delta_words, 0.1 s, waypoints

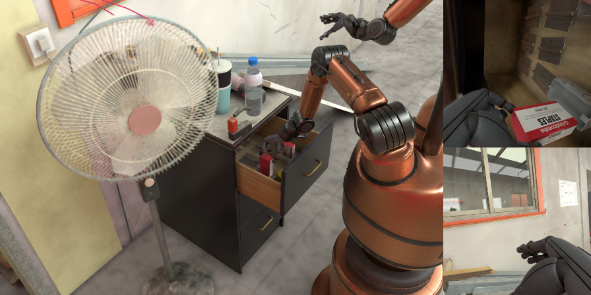R 307 625 1358, -84 45 29, 17 -29 94, 81, tips 13 -10 103, 18 89 104, 3 90 105, -11 90 102. L 108 1096 1224, -31 84 -45, 78 -5 -63, 29, tips 14 -11 105, 13 -67 105, 5 -38 53, -9 -36 47. Camera 1245, -4 64 76, 100 7 0

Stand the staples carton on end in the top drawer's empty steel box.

R right 0 L right 0 tipaway 0 close 15t500486498i501515497m500500500r500500500
